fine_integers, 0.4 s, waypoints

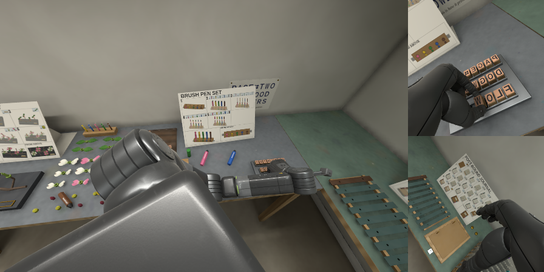R 443 -413 480, 0 0 -100, 100 0 0, 96, tips 15 -12 123, 21 106 124, 4 106 125, -13 107 122, -28 104 102. L 493 132 47, 17 -7 -98, -44 -90 -1, 5, tips 15 -32 124, 15 -61 125, 7 -45 63, -10 -42 56, -22 -41 51. Base. Head 57 48. Camera 35 63 671, 36 56 -75, 83 -55 0
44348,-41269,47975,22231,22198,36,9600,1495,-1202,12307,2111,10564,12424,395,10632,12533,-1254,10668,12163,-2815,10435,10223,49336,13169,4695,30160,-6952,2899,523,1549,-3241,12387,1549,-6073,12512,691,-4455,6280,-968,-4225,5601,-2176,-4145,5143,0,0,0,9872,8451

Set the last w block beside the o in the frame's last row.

44369,-41272,47965,22224,22191,33,9600,1492,-1200,12307,2112,10562,12425,393,10631,12533,-1256,10666,12164,-2816,10434,10224,49311,13174,3613,30162,-6948,2897,0,1941,-6404,10986,2173,-2974,11012,688,-4457,6271,-975,-4239,5565,-2120,-4067,5166,-4,-12,-1,9864,8452
